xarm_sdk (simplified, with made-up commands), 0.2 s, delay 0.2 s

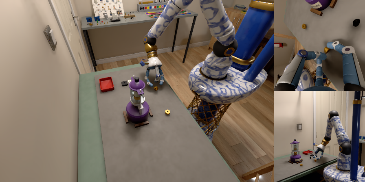R 424 -96 67, 23 67 -71, -21 -67 -71, 35, tips 0 12 125, 28 16 147, -28 16 147. Base. Camera 804 342 567, -35 -62 -70, -86 51 -2
arm.set_servo_cartesian([423.9, -96.0, 67.5, -134.9, -0.6, -18.0])
arm.set_gripper_position(211)
arm.move_thumb(0.0, 12.2, 125.2)
arm.move_index(27.7, 16.0, 146.8)
arm.move_middle(-28.2, 16.4, 146.7)
base.move(0.0, 0.0, 0.0)

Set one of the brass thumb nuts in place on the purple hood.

arm.set_gripper_position(264)
arm.move_thumb(0.0, 25.0, 109.3)
arm.move_index(28.0, 16.5, 146.8)
arm.move_middle(-28.2, 16.5, 146.6)
base.move(-0.1, -0.1, 0.0)
